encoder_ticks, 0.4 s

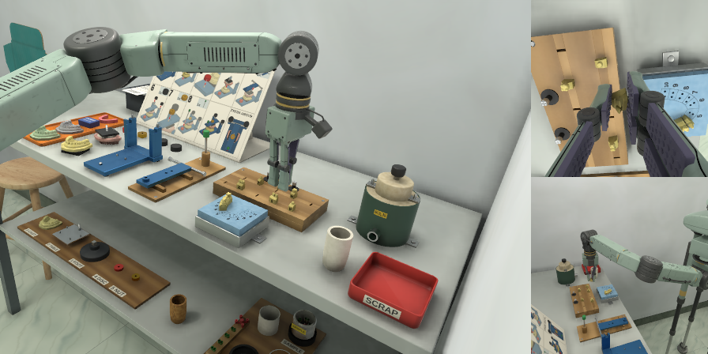R joints 7 109 88 74 73 96 31, 641 -427 107, 1 -1 -100, -91 41 -1, 14. Torso joints 614. Base. Camera -88 -561 461, 88 20 -43, 27 -96 10
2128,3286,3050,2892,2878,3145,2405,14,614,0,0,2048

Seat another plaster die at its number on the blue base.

1967,3285,2976,3172,2845,3130,2464,8,614,0,0,2048
